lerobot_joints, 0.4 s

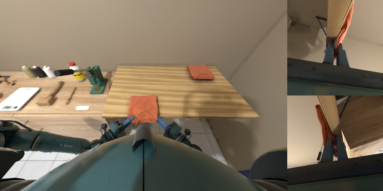R joints -26 30 -26 120 -137 1 -116, 353 -84 792, 80 59 -13, -17 0 -99, 11. L joints 48 50 -115 114 -84 -51 -138, 360 63 794, 71 -71 -5, 6 -1 100, 8. Torso joints 353. Base. Head 0 49. Camera 107 0 1278, 66 0 -75, 0 -100 0
{"right_j1.pos": -26.3, "right_j2.pos": 29.6, "right_j3.pos": -26.1, "right_j4.pos": 120.3, "right_j5.pos": -136.9, "right_j6.pos": 0.9, "right_j7.pos": -115.5, "right_grip.pos": 10, "left_j1.pos": 47.6, "left_j2.pos": 50.0, "left_j3.pos": -115.4, "left_j4.pos": 114.4, "left_j5.pos": -84.1, "left_j6.pos": -51.2, "left_j7.pos": -137.7, "left_grip.pos": 7, "t1.pos": 353.2, "forward.pos": 0.0, "left.pos": 0.0, "turn_left.pos": 0.0, "pan.pos": 0.0, "tilt.pos": 48.7}

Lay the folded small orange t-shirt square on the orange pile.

{"right_j1.pos": -26.7, "right_j2.pos": 30.4, "right_j3.pos": -26.1, "right_j4.pos": 120.0, "right_j5.pos": -136.6, "right_j6.pos": 0.0, "right_j7.pos": -115.3, "right_grip.pos": 21, "left_j1.pos": 47.7, "left_j2.pos": 50.2, "left_j3.pos": -115.3, "left_j4.pos": 115.0, "left_j5.pos": -83.2, "left_j6.pos": -50.7, "left_j7.pos": -138.2, "left_grip.pos": 6, "t1.pos": 353.1, "forward.pos": 0.2, "left.pos": 0.0, "turn_left.pos": 0.0, "pan.pos": 0.0, "tilt.pos": 48.7}
